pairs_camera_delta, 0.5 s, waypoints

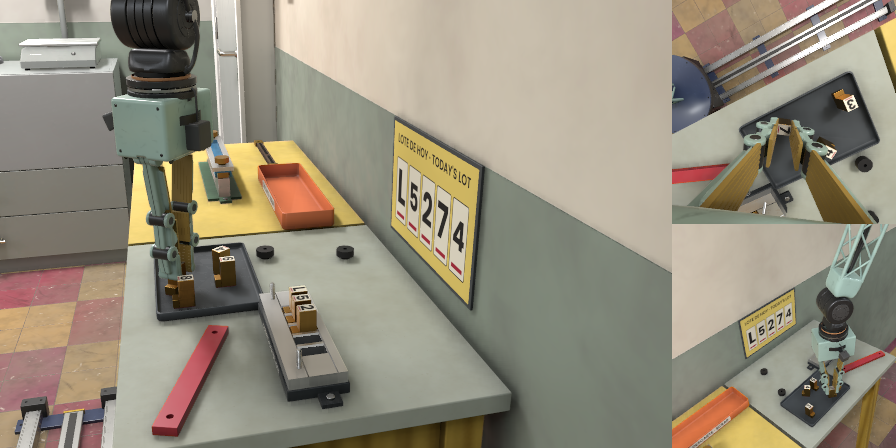R -231 51 964, -1 94 35, 34 -33 88, 21. Camera 443, 0 -94 -35

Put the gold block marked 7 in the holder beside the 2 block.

position x=+20 y=-65 z=-44 rotation rx=+0.2 ry=+5.2 rz=+1.8 grip=-4
